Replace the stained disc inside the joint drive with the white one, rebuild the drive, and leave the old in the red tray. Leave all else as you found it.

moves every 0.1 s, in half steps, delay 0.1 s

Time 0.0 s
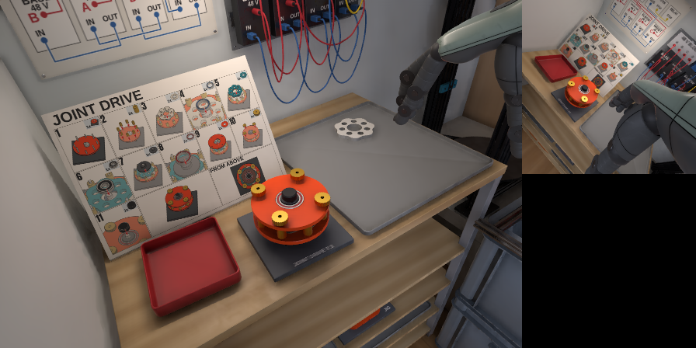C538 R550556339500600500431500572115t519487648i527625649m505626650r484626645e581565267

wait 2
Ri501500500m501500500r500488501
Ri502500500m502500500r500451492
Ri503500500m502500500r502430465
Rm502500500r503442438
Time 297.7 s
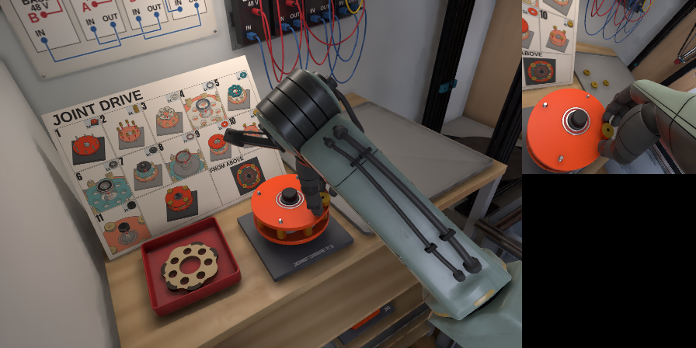C538 R511596356500600501547500588038t517528648i530585649m506585649r487550573e556576273

Rt501501500m501498500r500499505
R500494500t501501500
R500486500498502499500
R500476500
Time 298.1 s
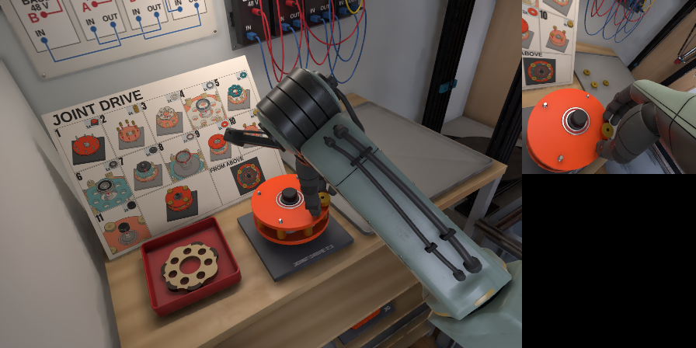C538 R511595355500600500547500588039t519527648i530585650m508585650r487549579e556576273

R501470503m500499500
R506474515500490500500t500503500i500497500m500497500
R511482531500478500500t501508499m500497499
R517490544500470500500t500499500i500501500m500499500
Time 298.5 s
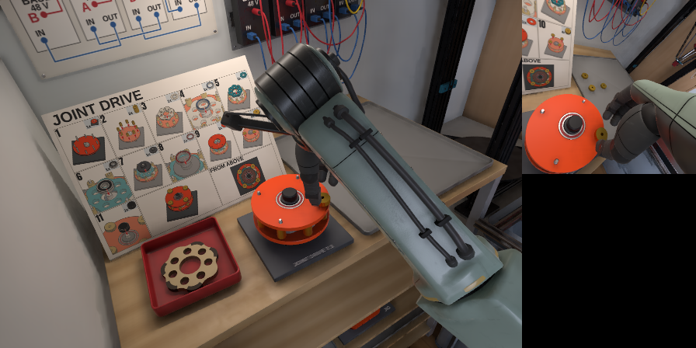C538 R511590357500600500545500589037t519528649i530585650m508584650r487549579e554576275

R520496553500466500500t500500501i500499500m500499500
R520498555502464501500t501511498i500494499m500495499r500500499
R520500555502464501500t500499500i500501500m500500501r500499500
R520502555502464501500t500498500i500500501
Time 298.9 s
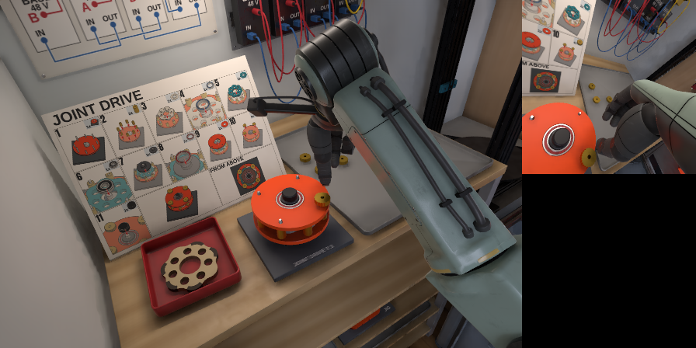C538 R515588368500600499522501598030t520533649i530582649m508581649r487549579e555576277

R520504555502464501500t499494501m500502501r500500501
R520508553502464501500
R520512553502462501500
R518516553502462501500
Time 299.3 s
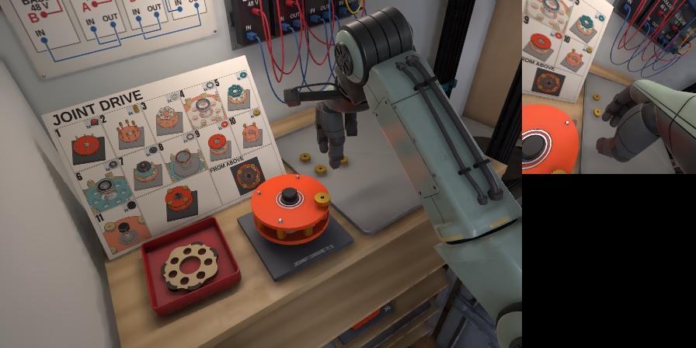C538 R519589380500600499494501600032t520531649i530582650m508582650r487548580e556575282

R519522551502464501500
R518526548502464501500
R518528548502464501500
R518528548502464501500
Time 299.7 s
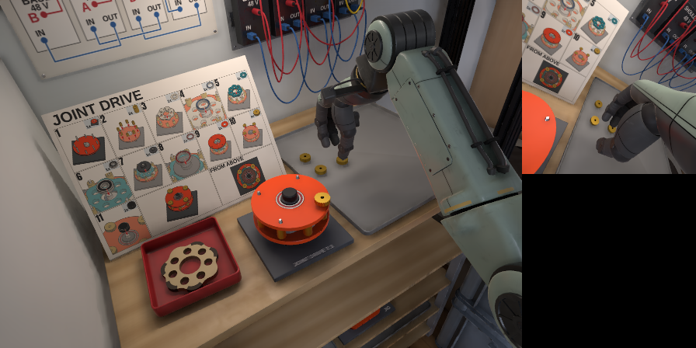C538 R523594391500600499466501594032t519531649i530582650m508582650r487549580e557574289

R518530548500464500500
R518532548500466500500
R516530547502466501500
R516530546502464501500
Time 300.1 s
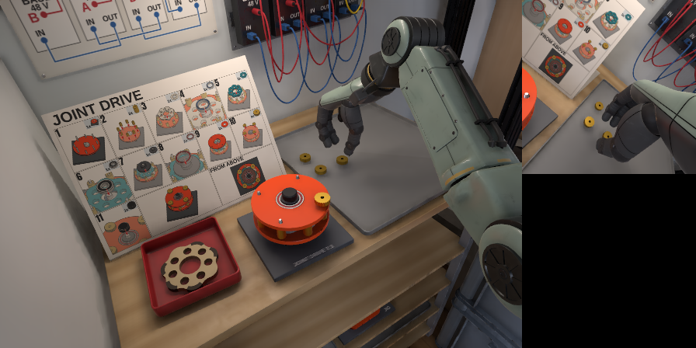C538 R527601402501600499442501581032t519531649i530582650m508582650r487549580e559571300

R517530544502464501500
R512530534501470503500
R508526522500478500500
R503516509500488500500
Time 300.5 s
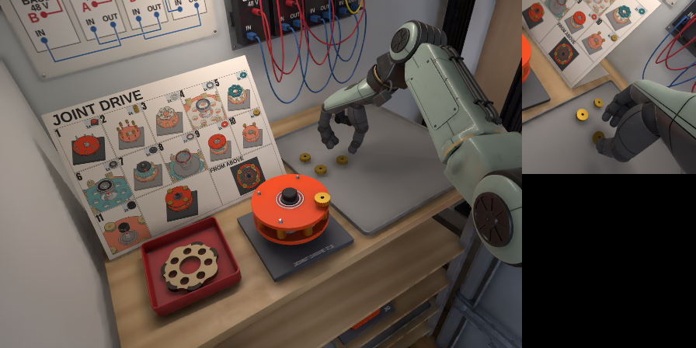C538 R531608411500600500422500563032t519531649i530582650m508582650r487549580e561566311

hold
R500500500
hold
hold
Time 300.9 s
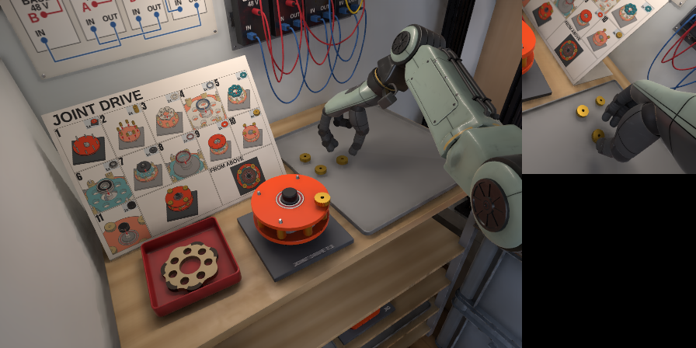C538 R531610412500600500419500559032t519531649i530582650m508582650r487549580e561565314

R500512500
R502526501
R503532499
R500530500
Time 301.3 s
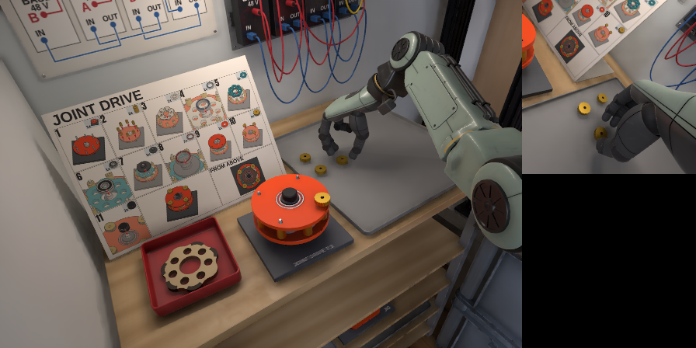C538 R531613412500600500419500559032t519531649i530582650m508582650r487549580e562565313

R500524500
R500516500
hold
hold
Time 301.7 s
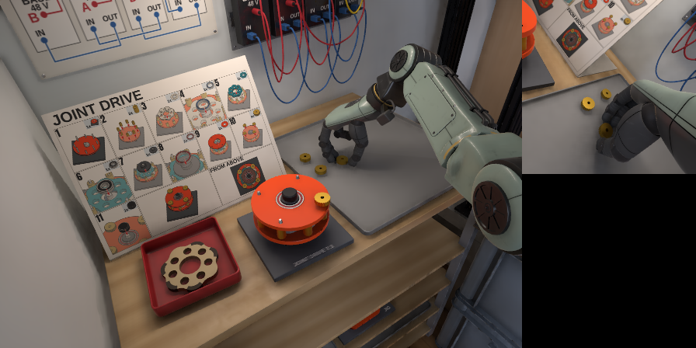C538 R531618412500600500419500559032t519531649i530582650m508582650r487549580e562565313

Rt500502500i500498500m500498500
Rt500505500i500494500m500495500
Rt500505500m500494500
Rt500505500i500493500m500494500
Rt500504500i500493500m500494500
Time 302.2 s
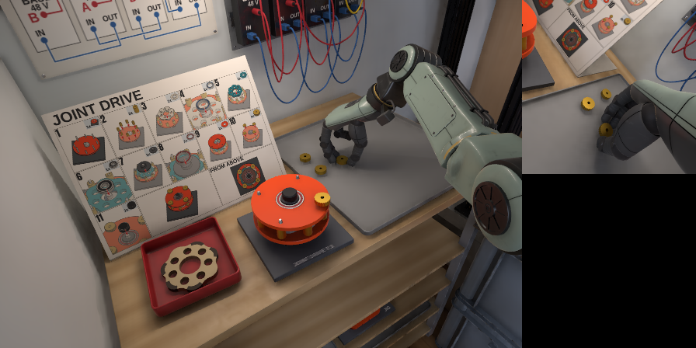C538 R531618412500600500419500559024t520534649i530577650m508577650r487549580e562565313

Rt500500499i500498499m500499499
Rt500506498i500497498m500497498r500500499
Rt501511497i499496498m500496498r500500496
Rt501514497i499494498m499495498
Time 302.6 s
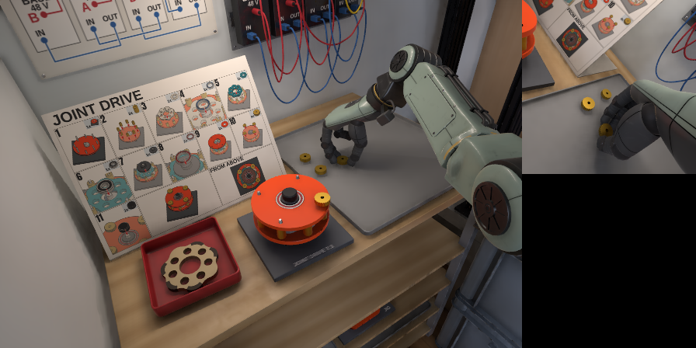C538 R531618412500600500419500559021t519534648i531575650m508575650r487549580e562565313

Rr500500496
Ri499493498m500494498r500500497
Rr500500497
Rr500500497
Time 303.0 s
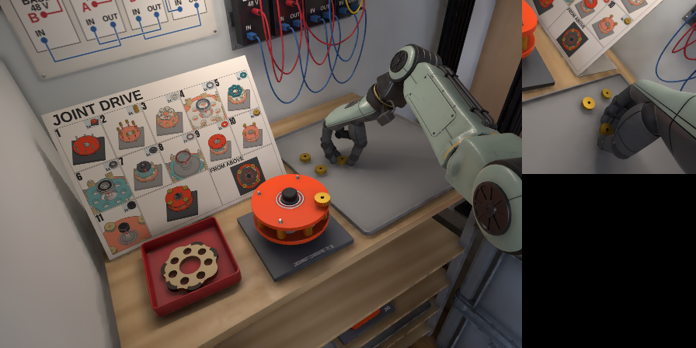C538 R531618412500600500419500559019t520536648i531574650m508575650r487549575e562565313

Rr500501497
hold
Rr500501497
hold
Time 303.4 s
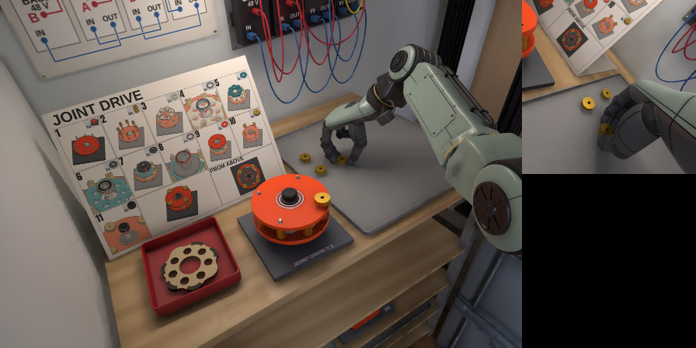C538 R531618412500600500419500559019t520536648i531574650m508575650r487549571e562565313

hold
R501490498r500501498
R501478498
R500466500
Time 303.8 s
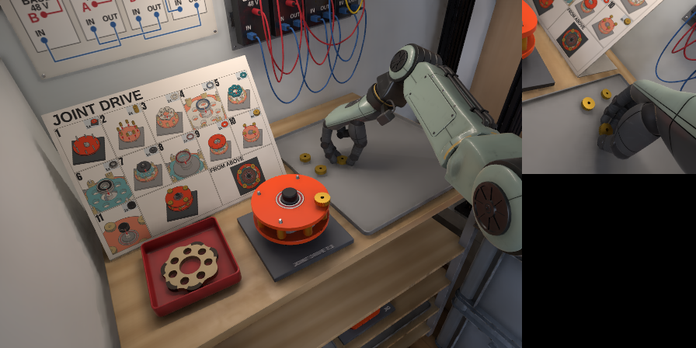C538 R531617412500600500419500559019t520536648i531574650m508575650r487550568e562565313

R498458499500498500500
R492452491500488500500
R484452480500478500500
R472452463500472500500
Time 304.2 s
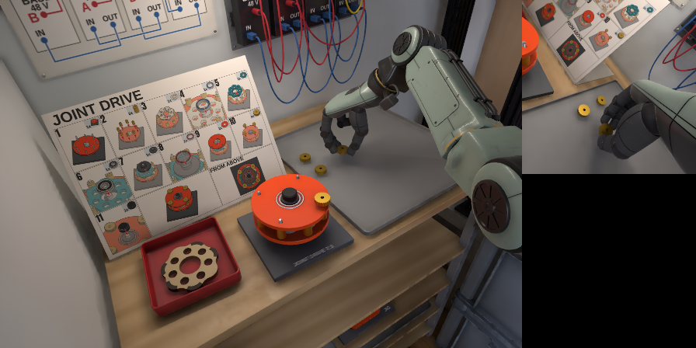C538 R531608411500600500417500556019t520536648i531574650m508575650r487551567e562565314

R461454451498468499500
R457456446498466499500
R455456445498466499500
R455460445498466499500
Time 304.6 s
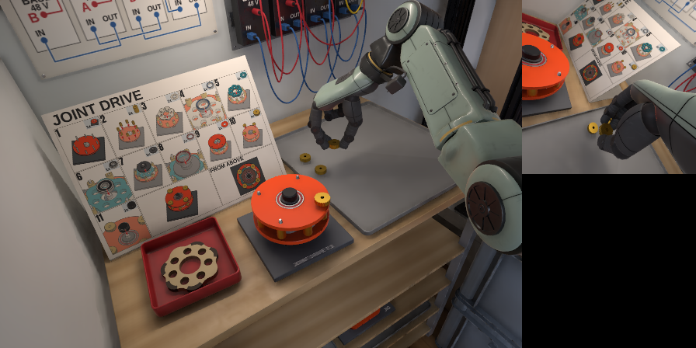C538 R523598402500600501406500535019t520536648i531574650m508575650r487551567e559565313

R455462445497466501500
R456472443497466501500
R453482440497464501500
R451496439497466501500
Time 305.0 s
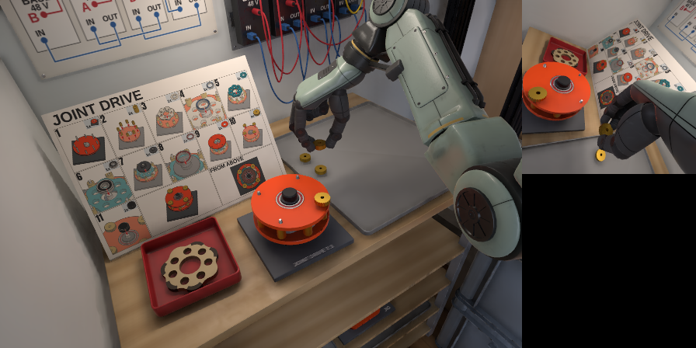C538 R513590389500600501401500510019t520536648i531574650m509575650r487551567e556565312

R453508440498468499500
R462512449498472499500
R472508465497480501500
R485504482
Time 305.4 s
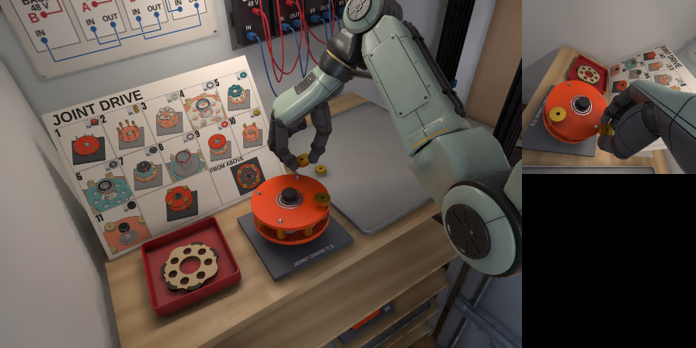C538 R504591377501600501401501486019t520536648i531574650m509575650r487551567e552567309

hold
R500500500500500500500
hold
hold
R502506501
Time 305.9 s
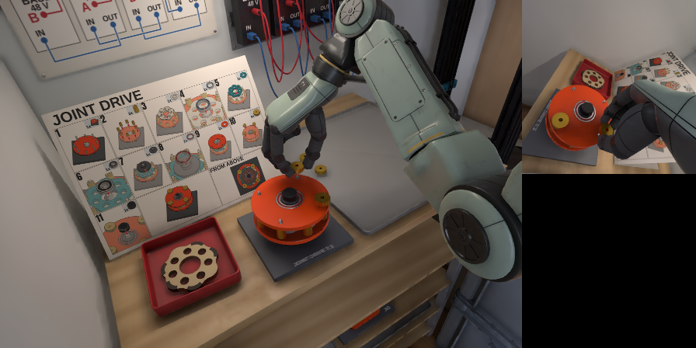C538 R502591375500600500402500482019t520536648i531574650m509575650r487551567e551567308

R502512501
R502514501
R500512500
R501508498
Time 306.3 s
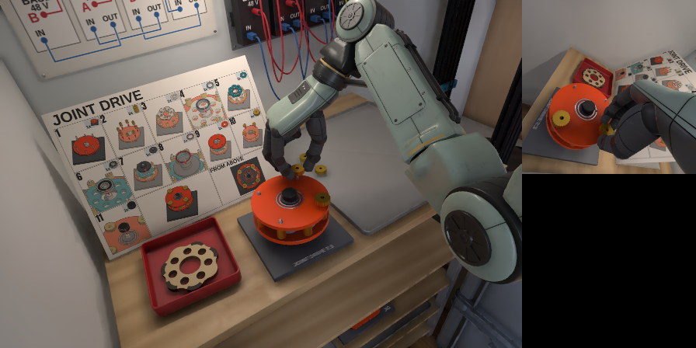C538 R502593375500600500402500482019t520536648i531574650m508575650r487551567e552567308

R501504498500504500500t502512497r500501500
R500502500500528500500
R502500501500554500500
R503500499502566501500
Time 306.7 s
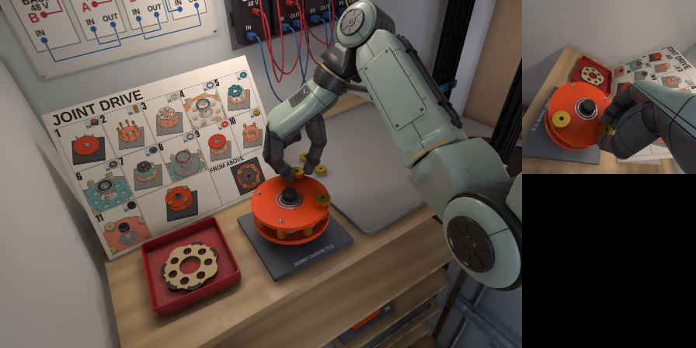C538 R502595375500600500400500491019t520536648i531574650m509575650r487552567e552568305

R501500498502564501500
R500500500500540500500
hold
hold
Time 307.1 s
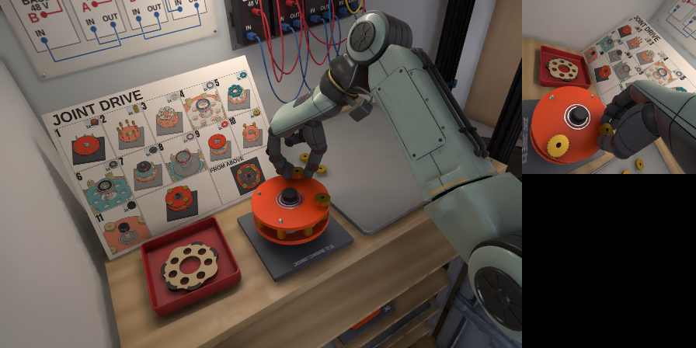C538 R502595375500600500405500533019t520537648i531575650m509575650r487552567e555572294

R500500500502500501500t501509498i499495499m499495498
Rt500503499i500498499m500498499
Rt500499500i500501500m500501500
hold
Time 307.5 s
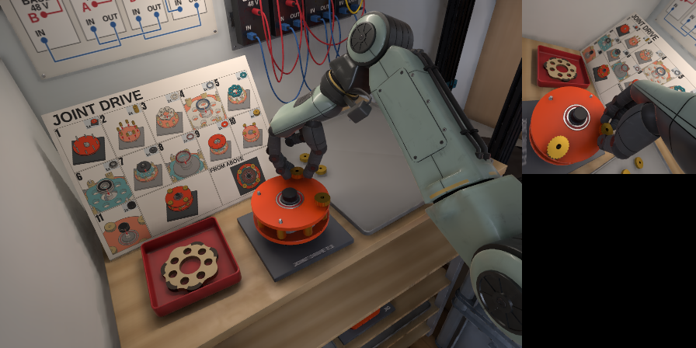C538 R502595375500600501406500533020t520536649i531575650m508575650r487552567e555572294

Ri500501500m500501500
Rt500499500i500501500m500501500
Rt500497500i500503500m500503500
Rt500495500i500504500m500504500
Rt500497500m500504500r500499502
Rt500499500r500498506
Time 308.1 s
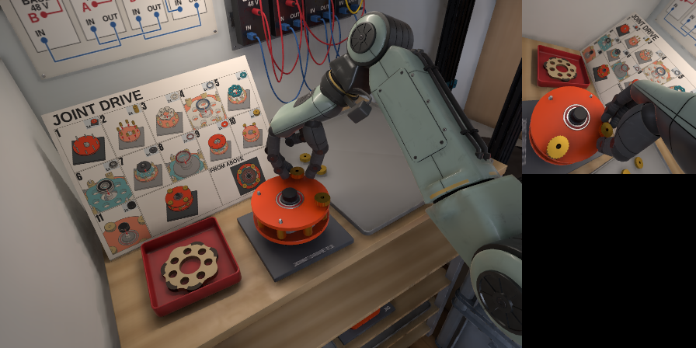C538 R502595375500600501406500533029t520531649i531580650m508580650r487552567e555572294

Rt500501500r500497508
Rr500498508
R502500494500498500500r500499506
R510500470
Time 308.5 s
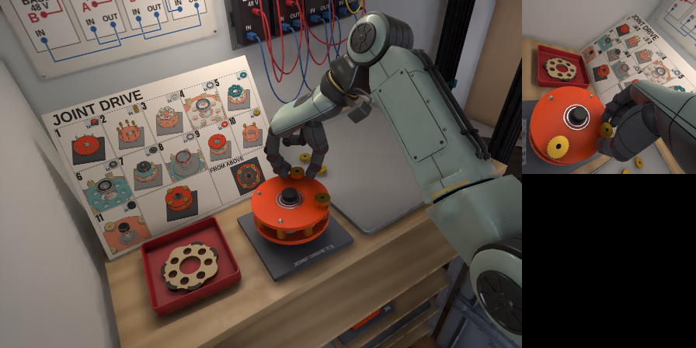C538 R502595375500600501406500533030t520531649i531581650m508581650r487548577e555572294

R518500453m500499500r500500502
R522500484
R524502529m499491497
R525502557m498487496
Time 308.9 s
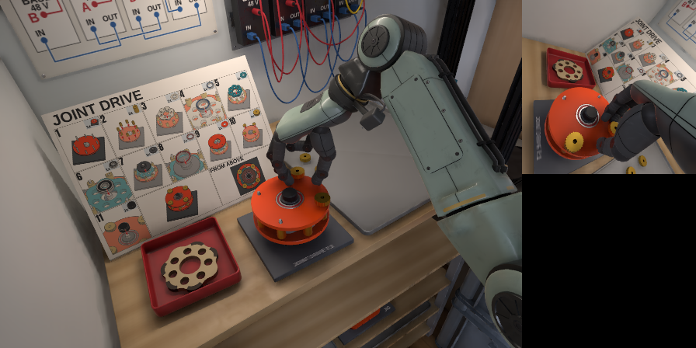C538 R505594370499600501405499532036t520532649i531581650m510592653r487548579e556574289

R521502558m499483495
R487500546i497491498m500488496
R447500525i497487498m500500501
R446498490501500498500i499495499m500505502
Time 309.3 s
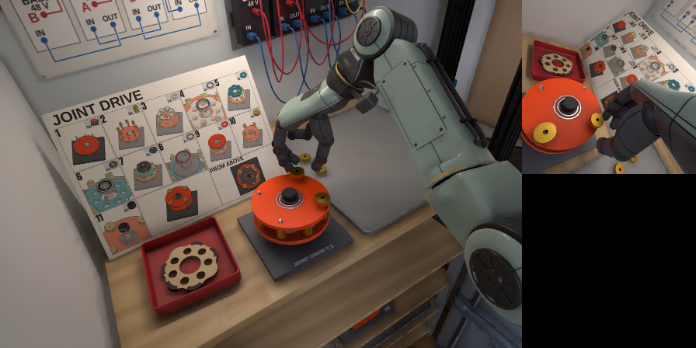C538 R504595381500600500405500532028t520532649i531581650m508575647r487548579e555571298

R470498463i500500501
R482500452i500502500
R486500447t508504500i500502500
R515500450t511510500
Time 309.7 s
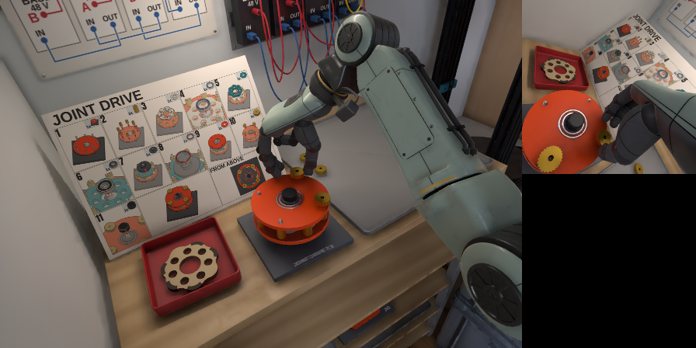C538 R498595374501600500405500532039t513522649i531580650m508580650r487548579e553572296

R546500465t507511499
R550502502t501503499
R537502540t498499500
R530502561m499491498
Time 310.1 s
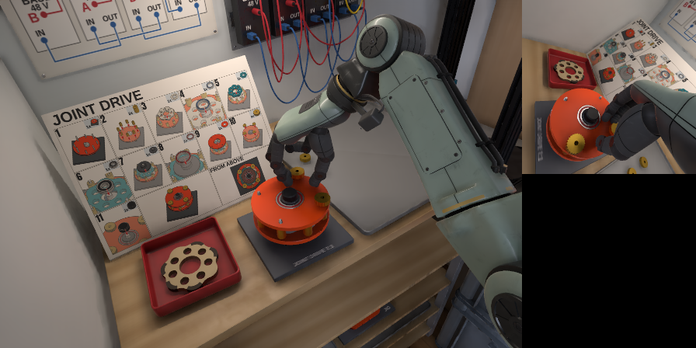C538 R504595370500600501405499531034t522534648i531581650m509592652r487548579e556574289

R521502562m499485496
R486502548i497490499m500488497
R449500525i498487498m500498500
R448498491i500495499m500502501
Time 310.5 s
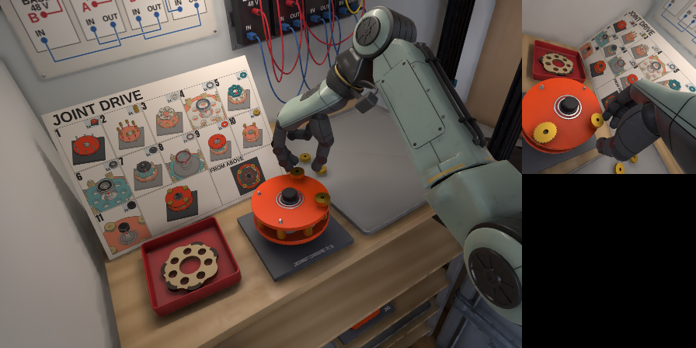C538 R504595381500600500405500532029t520531649i530581650m508577649r487548579e555571299

R468498462i501500500m500504501
R480498451i500502501
R484500448t508505500m500501500
R514500452t510511499i500501500
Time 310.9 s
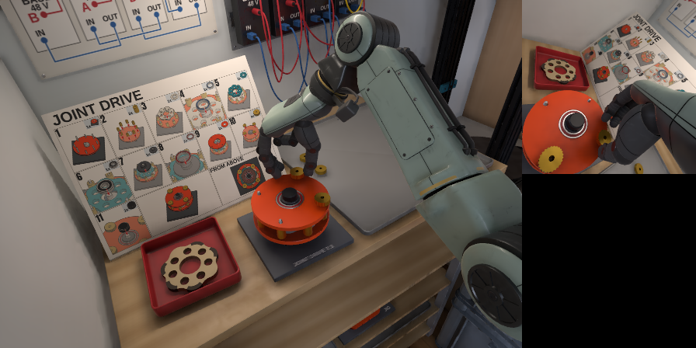C538 R498595374501600500405500532039t514522649i531580650m508581650r487548579e553572296

R547502465t507511499
R552502503t501502500
R537500540t498499500
R530502563m498491498
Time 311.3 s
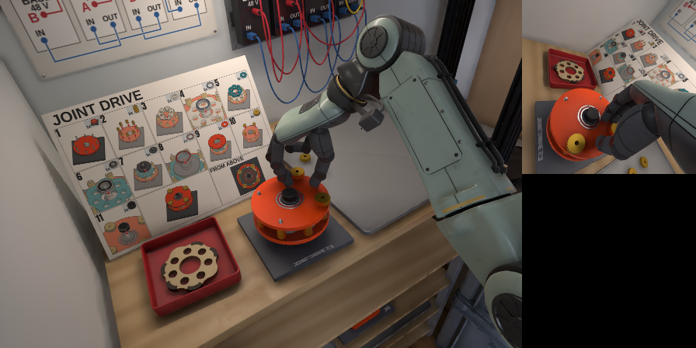C538 R504594370500600501405499531034t522533649i531581650m510592652r487548579e556574289

R521504562m498485497
R486502548i497491499m499488497
R449500525i497487498m500499500
R448498491i499495499
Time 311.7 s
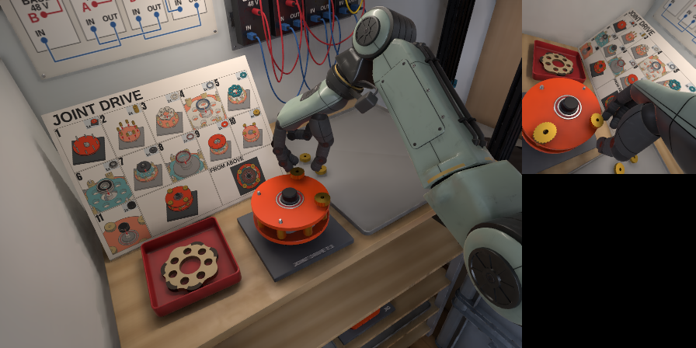C538 R504595381500600500405500532028t520532649i531582650m508577649r487548579e555571299

R468498462i500500499m501503501
R480498451i500502500
R485500449t509504500m500501500
R514500450t511510500i500501501
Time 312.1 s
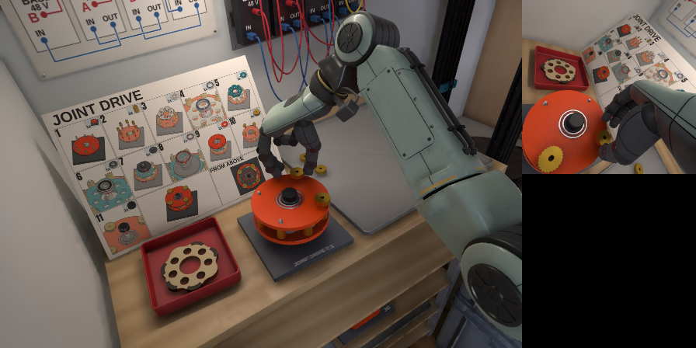C538 R498595374501600500405500532039t513522649i530580649m508580650r487548579e553572296

R548500463t507511499
R550502502t501502500
R537502542t498499500
R530502563m499491498
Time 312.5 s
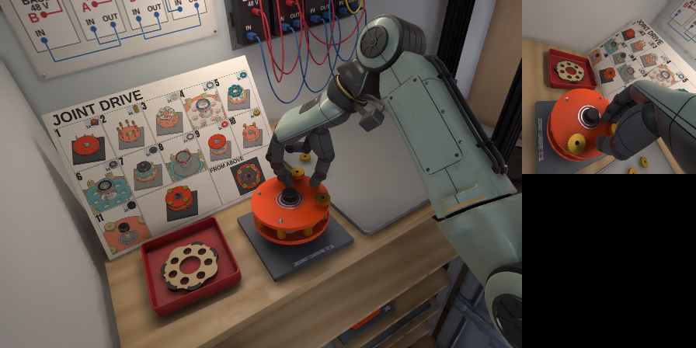C538 R504594370500600501405499531034t522533649i530581650m510592652r487548579e556574289

R521504562m498485497
R485502550i498490498m499488497
R449498525i498487498m500498500
R449498489i500496499m500502500
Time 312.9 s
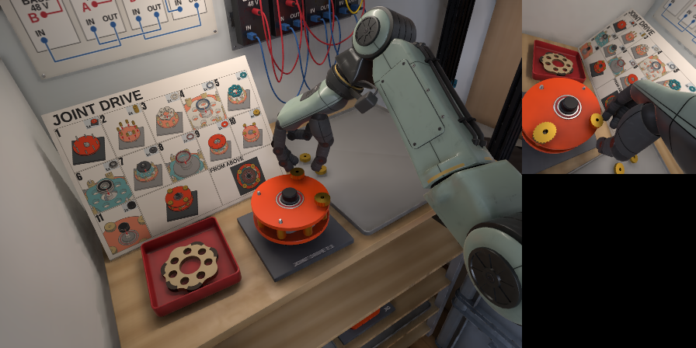C538 R504595381500600500405500532028t520532649i531581650m508577649r487548579e555571299

R468500462i500501500
R480500451m500502500
R485500449t508504500
R514500452t511510499
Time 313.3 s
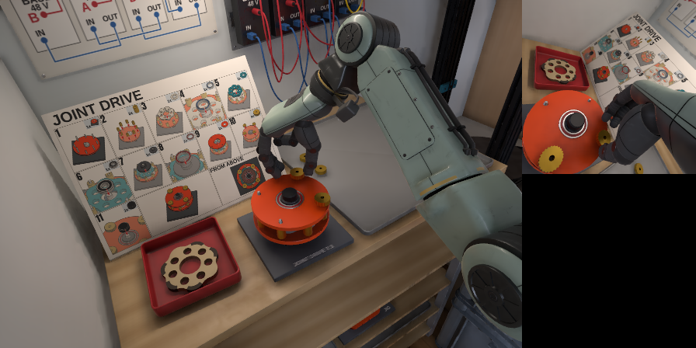C538 R498595374501600500405501532039t513523649i531581650m508580649r487548579e553572295

R547500465t507510499
R552502503t501502500
R537502540t498499500
R528502562m499490498
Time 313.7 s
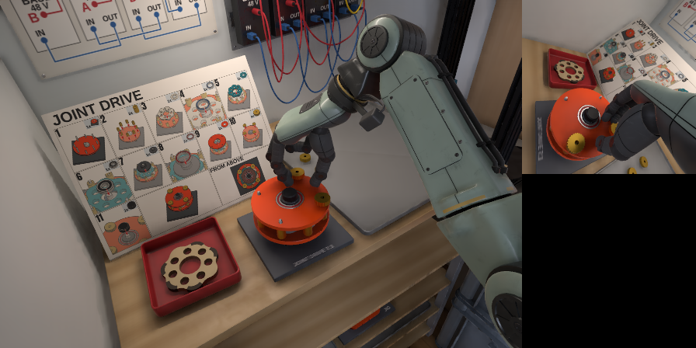C538 R504595370500600501405499531034t522533649i531581650m510592652r487548579e556574289

R521502562m499484496
R487502551i497491499m500487497
R449500525i498487498m500498499
R448498491i499495499m500503501
